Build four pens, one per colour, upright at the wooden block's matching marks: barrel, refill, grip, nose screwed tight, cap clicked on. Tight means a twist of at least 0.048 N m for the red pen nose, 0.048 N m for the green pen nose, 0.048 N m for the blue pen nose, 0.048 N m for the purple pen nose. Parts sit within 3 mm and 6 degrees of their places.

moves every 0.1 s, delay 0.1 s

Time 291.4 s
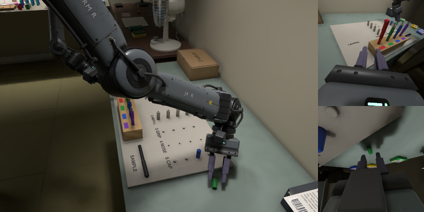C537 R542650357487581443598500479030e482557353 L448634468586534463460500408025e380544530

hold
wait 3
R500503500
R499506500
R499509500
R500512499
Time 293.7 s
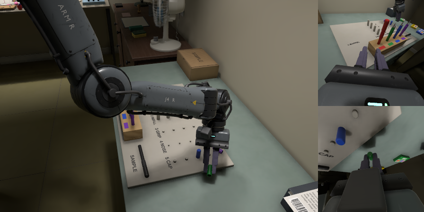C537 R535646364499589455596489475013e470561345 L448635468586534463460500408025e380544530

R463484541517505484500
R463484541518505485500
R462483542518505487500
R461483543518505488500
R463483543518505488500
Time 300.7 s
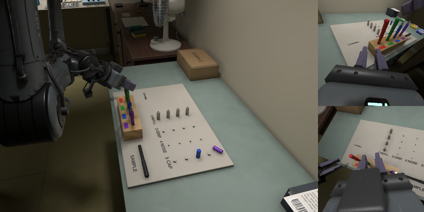C537 R473614432552569550568503427025e448559322 L448634468586534463460500408025e380544530

R539518468492503513500
R536516470493503512500
R535515470493503511500
R534516470492503511500
R535516470492503511500
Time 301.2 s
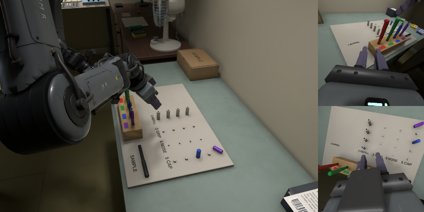C537 R496623415536586535562506422029e461548310 L448634468586534463460500408025e380544530

R537516468492503512500
R539516466491503513500e521505516
R541517464489504513500
R541518464488504513500
R537521467488504514500
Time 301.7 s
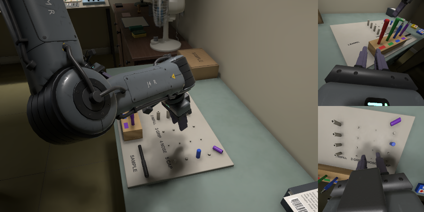C537 R518632396519597517555504417029e470550317 L448634468586534463460500408025e380544530

R531522472489504513500
R518522484493502509500
R506519493496501505500
R500512497
R500506500
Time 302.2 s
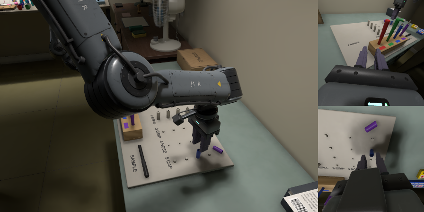C537 R532643384500600501549501413029e483551331 L448634468586534463460500408025e380544530

hold
hold
hold
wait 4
R500503499
R500507499
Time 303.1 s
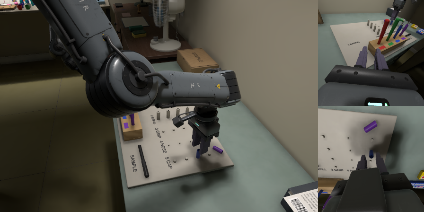C537 R532645384500600500549500413029e483551332 L448634468586534463460500408025e380544530

R499513500
R499516500
R499513500
R499507500500500500471
R500503500
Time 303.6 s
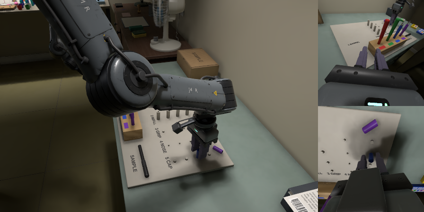C537 R532651384500600500549500413029e482552334 L448634468586534463460500408025e380544530

hold
hold
hold
hold
R500499500
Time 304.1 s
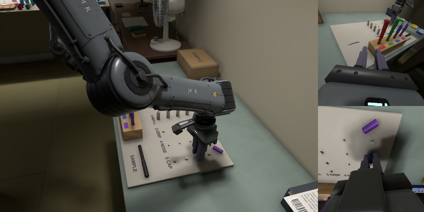C537 R532652384500600500549500413014e482552334 L448634468586534463460500408025e380544530

R500495500
R499490500
R494479503499499500500
R487469509500497500500
R473468519500496500500
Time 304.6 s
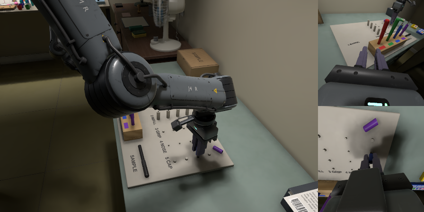C537 R530646384500600500550500413014e482552332 L448634468586534463460500408025e380544530

R460472528500495501500e494504501
R454475534500494501500e504499503
R453476534500495500500e516492505
R453477533500495500500e526487509
R452476534500495501500e538480517
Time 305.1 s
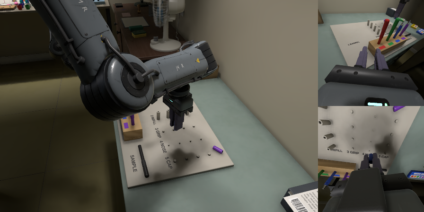C537 R510631399501600500558500418014e482551331 L448634468586534463460500408025e380544530

R452475534500495501500e548472527
R453475532500495501500e549468539
R454475530499495502500e544468550
R455476530499495502500e535469558
R460486526499495501500e522476556
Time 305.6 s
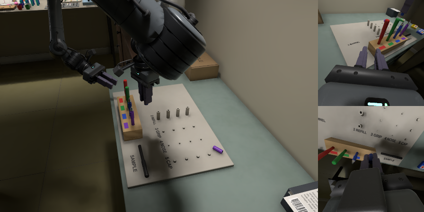C537 R483617417500600501565500424014e505537348 L448635468586534463460500408025e380544530

R468497520499495500500e512484547
R482507511e507489529
R495512504e505491513
R500509500e504493505
R500504500e504494503
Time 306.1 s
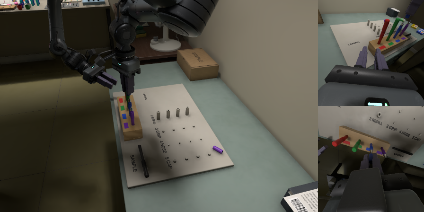C537 R470616425500600499570499428014e512528369 L448634468586534463460500408025e380544530

Re502496502
R500500500500499500500
hold
hold
hold
